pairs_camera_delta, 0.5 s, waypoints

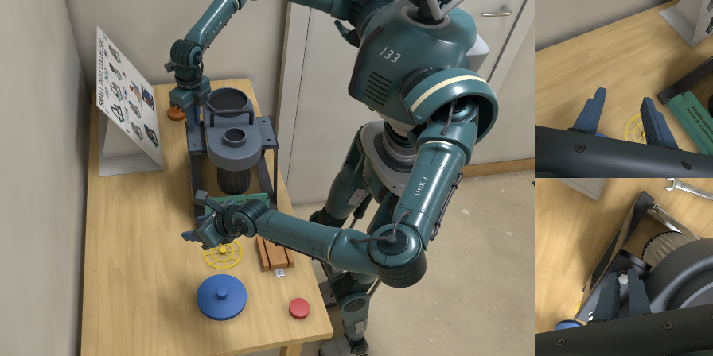R -201 -155 1336, -2 70 72, 56 -59 59, 12. L -167 116 1126, -65 18 74, 53 -58 61, 45. Base. Camera 1084, 6 -69 -72

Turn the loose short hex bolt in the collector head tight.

R: position x=+0 y=+0 z=+0 rotation rx=-0.1 ry=+0.6 rz=+0.6 grip=+15 | base forward=+0 left=+0 turn_left=+0.0
